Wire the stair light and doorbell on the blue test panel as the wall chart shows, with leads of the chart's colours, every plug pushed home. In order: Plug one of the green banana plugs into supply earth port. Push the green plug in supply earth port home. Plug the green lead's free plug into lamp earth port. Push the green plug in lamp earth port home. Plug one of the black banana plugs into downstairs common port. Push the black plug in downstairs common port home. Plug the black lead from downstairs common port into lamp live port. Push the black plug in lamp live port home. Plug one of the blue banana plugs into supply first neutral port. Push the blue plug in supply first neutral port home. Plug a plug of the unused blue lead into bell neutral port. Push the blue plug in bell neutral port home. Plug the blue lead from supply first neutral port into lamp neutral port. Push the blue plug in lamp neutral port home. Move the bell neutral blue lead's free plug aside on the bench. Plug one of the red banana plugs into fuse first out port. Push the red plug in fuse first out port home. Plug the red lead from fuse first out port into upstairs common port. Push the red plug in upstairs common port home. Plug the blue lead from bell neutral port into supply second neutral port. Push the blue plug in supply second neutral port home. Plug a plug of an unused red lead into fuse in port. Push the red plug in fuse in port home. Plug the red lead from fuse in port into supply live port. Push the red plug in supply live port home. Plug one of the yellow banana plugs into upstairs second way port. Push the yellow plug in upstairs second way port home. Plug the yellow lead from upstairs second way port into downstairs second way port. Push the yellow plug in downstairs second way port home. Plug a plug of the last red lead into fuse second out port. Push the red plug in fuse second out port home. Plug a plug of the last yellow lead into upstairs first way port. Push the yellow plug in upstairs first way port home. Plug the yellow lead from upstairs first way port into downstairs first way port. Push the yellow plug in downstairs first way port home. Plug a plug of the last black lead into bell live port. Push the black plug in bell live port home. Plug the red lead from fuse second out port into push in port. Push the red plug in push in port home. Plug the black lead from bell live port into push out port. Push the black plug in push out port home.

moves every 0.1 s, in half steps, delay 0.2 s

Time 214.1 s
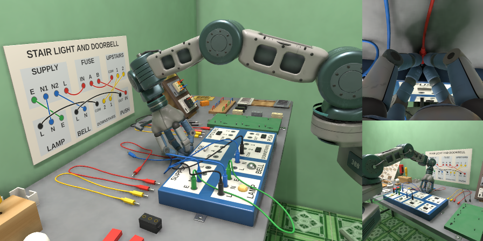C519 R500595440542590488580469551007t500487658i514500658m500513658r487500658e526512413

Rt500502498i498500498m500494499r507500499
Rt500508496i490500495m500492496r508500496
Rt500513493i483500491m500486491r515500491
Rt500517491i478500487m500481487r520500486
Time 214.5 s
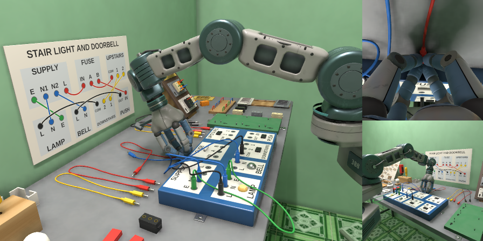C519 R500595440542590488580469551004t500488659i514500659m500511659r489500659e526512413

Rr519500487
hold
Rr518500489
hold
hold
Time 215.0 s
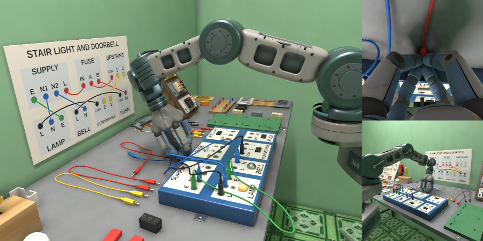C519 R500595440542590488580469551001t500488659i514500659m500509657r490500657e526512413

R499490501t500522487i470500481m500476484r526500483
R496478502500498500500t500523485i468500478m500473481r528500480
R494460503500492503500t500521487i470500481m500476484r526500483
R496446502502486507500t500515491i478500487m500484490r517500489
R501438501503478514500t500513493i482500490m500488493r514500492
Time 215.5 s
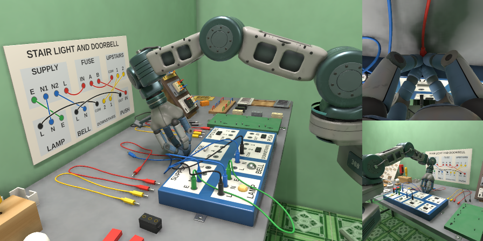C519 R499589441541590490579470554000t500489659i514500659m500508657r491500657e526508414

R511438500503472520500
R526440502503470525500t500514493i480500489m500486492r516500491e569422445
R537446508501468528500t500516491i476500486m500482489r520500488e589418453
R547452515499468533500t500515492i479500488m500484491r517500490
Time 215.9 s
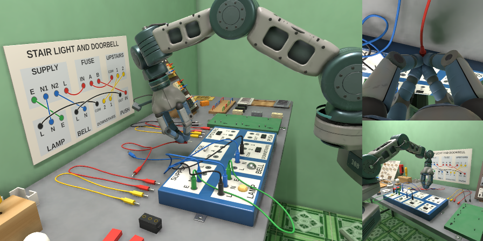C519 R502577442528596499571481568001t500489659i514500659m500509657r490500658e536494405

R550456517498468534500t500516491i476500486m500482489r520500488
R556458517495470537500t500518489i473500483m500479486r523500485
R560458521492470540500t500520488i470500481m500476484r525500483
R563460516488468541500t500522487i468500479m500474482r528500481
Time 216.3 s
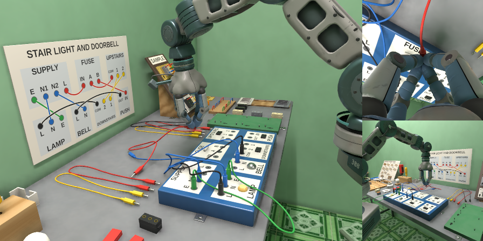C519 R512568445502600500555498583000t500489659i514500659m500508657r490500657e557480398

R561464503485468541500t500523486i466500477m500473481r529500480
R545478482483468541500
R528494465480468541500t500522486
R516514460477468542500
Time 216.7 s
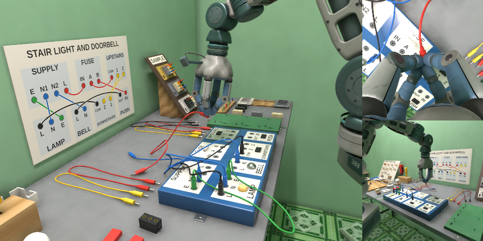C519 R522561445477597490535518592000t500490658i514500659m500508656r490500657e575472398

R513530466473468543500
R514544480468468542500
R513554493467468540500
R510562501471474533500
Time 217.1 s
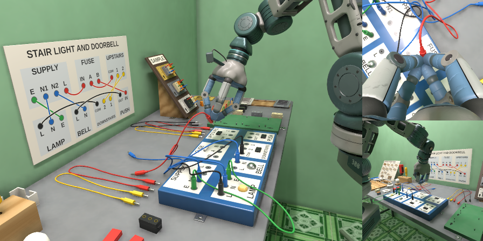C519 R524566436455582466504540592000t500490658i514500659m500508656r490500657e579475410

R507562504477480525500
R506550503486488514500t500521487i468500479m500476483r527500482
R504534501t500515492i477500487m500484490r518500489
R501518499t500512494i481500490m500488493r514500492
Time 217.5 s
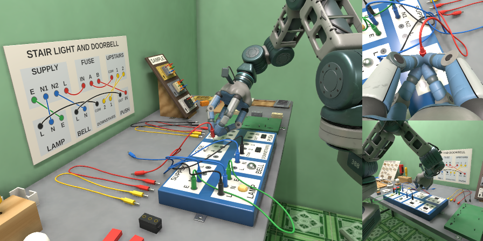C519 R525578436447565446482553583000t500490658i514500659m500508656r490500657e580487432

hold
hold
hold
R514512491
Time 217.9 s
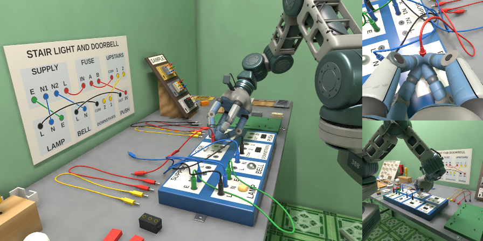C519 R525580436447565446482553583000t500489659i514500659m500509657r490500658e580489433

R524524484
R520520488e511512491
R508512497
R501508501
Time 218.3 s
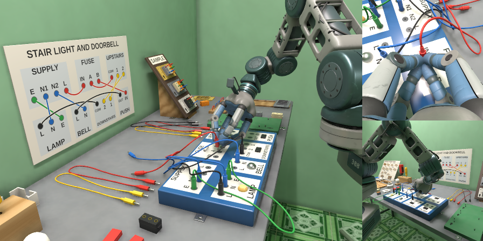C519 R529583434447565446482553583000t500489659i514500659m500509657r490500658e582490432

R501506501
hold
R500504500
Rt500514492i479500488m500485491r517500490
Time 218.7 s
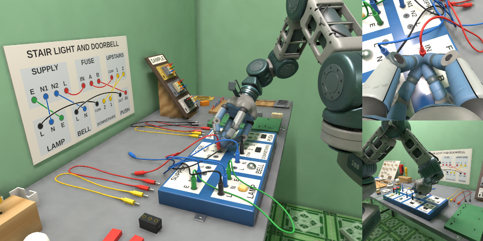C519 R529584434447565446482553583000t500489659i514500659m500509657r490500658e582491432

Rt500513493i480500489m500486492r516500491
Rt500515492i477500487m500483490r519500489
R500500500t500517490i474500484m500481487r522500486
Rt500512494i481500490m500488493r514500492
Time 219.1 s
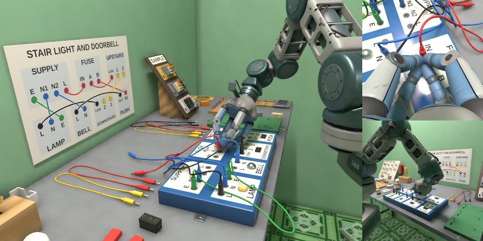C519 R529585434447565446482553583000t500490659i514500659m500508657r490500658e582491432

hold
hold
hold
hold
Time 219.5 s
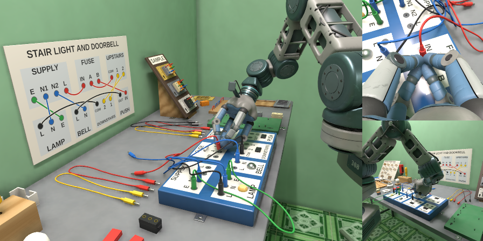C519 R529585434447566446482553583000t500490659i514500659m500509657r490500658e582491432

R501500501t500511494i483500491m500489494r513500493
R502500504t500510495i484500492m500490495r512500494
R502500507i485500492m500491495r511500494
R500500508t500509495
R500500508m500492495r511500494
R500500508i486500493m500492496r510500495
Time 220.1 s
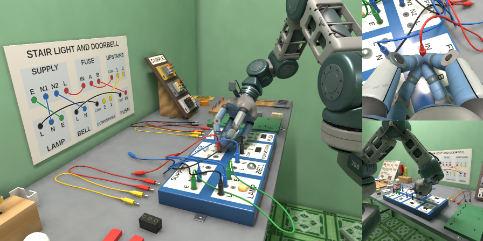C519 R529584435447566446482553583000t500490659i514500659m500509657r489500658e582492433

hold
Ri487500493
hold
Rt500509496m500492496
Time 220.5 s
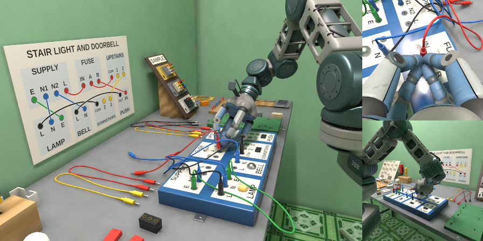C519 R529584436447566446482553583001t500489659i514500659m500509657r489500658e582492434

hold
hold
R497494500
R496488499
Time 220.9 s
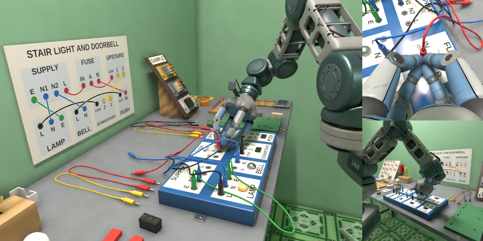C519 R529584436447566446482553583001t500489659i514500659m500509657r489500658e582492434

R493486499
R490490499
R487494499
R484496499
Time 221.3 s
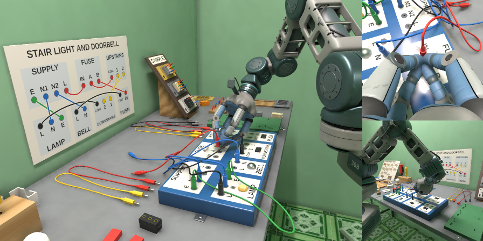C519 R528582436447566446482553583001t500489659i514500659m500509657r489500658e582490433

R490498499
hold
hold
R508508494
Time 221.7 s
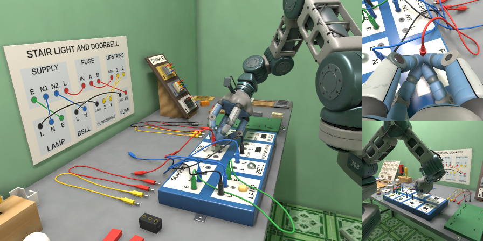C519 R526582436447566446482553583001t500489659i514500659m500509657r489500658e580490433

R515516490
R513514493
R506508497
R501506501
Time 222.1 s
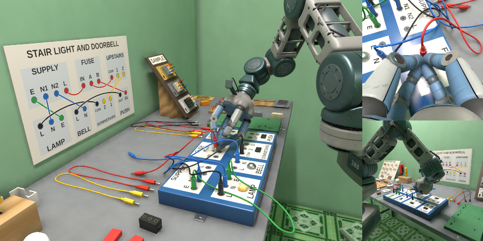C519 R528584434447565446482553583001t500489659i514500659m500509657r489500658e582491433

R501506501
R501506501
hold
R501502501
